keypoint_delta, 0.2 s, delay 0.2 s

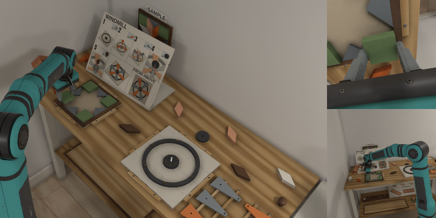R -358 1125 1165, -10 99 10, -69 0 -72, 53. Camera 1176, 5 71 70, 100 -7 0

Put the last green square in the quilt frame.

R498512502497500493505499503
